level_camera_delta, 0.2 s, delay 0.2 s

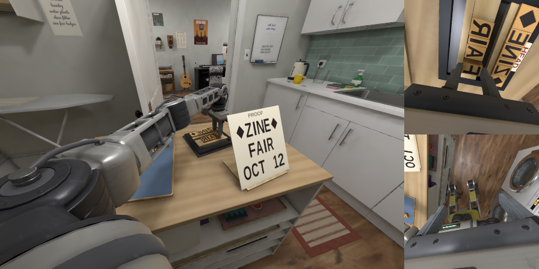R 299 -17 -21, 0 100 0, 71 0 -71, 110. L 79 354 608, 3 100 0, -46 1 89, 39. Base. Head 45 32. Camera 413, 0 52 85, 100 0 0

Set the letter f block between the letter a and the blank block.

R500500500 L509502503500500502494 E500500
